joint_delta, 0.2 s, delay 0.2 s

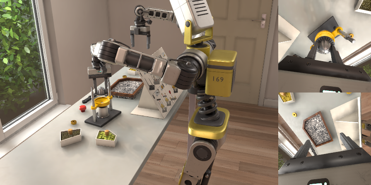R joints 122 59 -108 85 -74 101 -55, 460 -360 1163, 0 1 -100, -99 16 0, 97. L joints 110 18 -116 79 -67 76 -5, 504 81 1044, 0 0 -100, 86 52 0, 41. Torso joints 469. Base. Camera -210 1304 1633, 35 -85 -40, -93 -37 -3

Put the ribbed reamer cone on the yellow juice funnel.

L481499492499487482501490 B500500500
